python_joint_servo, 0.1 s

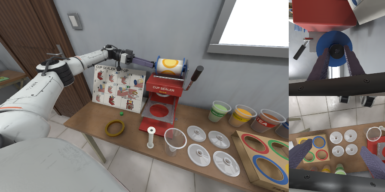R joints 155 26 -125 81 -36 102 -138, 405 -175 436, 0 0 -100, 0 100 0, 128. L joints 94 58 -93 48 -12 75 104, 633 336 327, 42 -88 -22, 88 46 -15, 38. Torso joints 299. Base. Head 34 37. Camera 142 49 522, 66 45 -60, 56 -83 0
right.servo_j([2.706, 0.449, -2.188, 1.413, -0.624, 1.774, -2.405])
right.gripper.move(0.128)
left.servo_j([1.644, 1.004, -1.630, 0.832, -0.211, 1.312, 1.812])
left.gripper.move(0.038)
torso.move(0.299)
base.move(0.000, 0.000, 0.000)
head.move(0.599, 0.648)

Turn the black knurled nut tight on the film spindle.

left.servo_j([1.602, 0.999, -1.543, 0.821, -0.266, 1.327, 1.379])
left.gripper.move(0.033)
